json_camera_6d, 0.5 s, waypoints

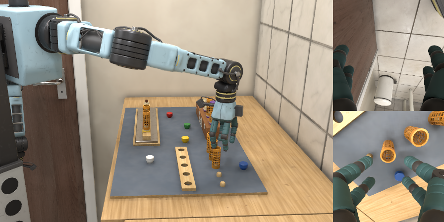R 174 94 1104, 0 94 33, 46 -29 84, 44, tips 19 -30 131, 19 30 131, -19 30 131, -19 -30 131. L -713 334 1664, -29 85 43, 7 47 -88, 112, tips 19 66 131, 19 -66 131, -19 -66 131, -19 66 131. Base. Camera 1463, 0 -94 -34
{"right": {"position": [0.174, 0.094, 1.104], "rotation": [-0.888, -0.153, 0.434, 0.460, -0.295, 0.837], "gripper": 0.044, "thumb": [0.019, -0.030, 0.131], "index": [0.019, 0.030, 0.131], "middle": [-0.019, 0.030, 0.131], "ring": [-0.019, -0.030, 0.131]}, "left": {"position": [-0.713, 0.334, 1.664], "rotation": [0.953, 0.228, 0.198, 0.072, 0.466, -0.882], "gripper": 0.112, "thumb": [0.019, 0.066, 0.131], "index": [0.019, -0.066, 0.131], "middle": [-0.019, -0.066, 0.131], "ring": [-0.019, 0.066, 0.131]}, "base": [0.000, 0.000, 0.000]}

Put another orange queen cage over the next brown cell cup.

{"right": {"position": [0.173, 0.115, 1.112], "rotation": [-0.888, -0.157, 0.432, 0.460, -0.302, 0.835], "gripper": 0.023, "thumb": [0.019, -0.020, 0.131], "index": [0.019, 0.020, 0.131], "middle": [-0.019, 0.020, 0.131], "ring": [-0.019, -0.020, 0.131]}, "left": {"position": [-0.713, 0.334, 1.664], "rotation": [0.954, 0.227, 0.198, 0.072, 0.465, -0.882], "gripper": 0.112, "thumb": [0.019, 0.066, 0.131], "index": [0.019, -0.066, 0.131], "middle": [-0.019, -0.066, 0.131], "ring": [-0.019, 0.066, 0.131]}, "base": [0.000, 0.000, 0.000]}
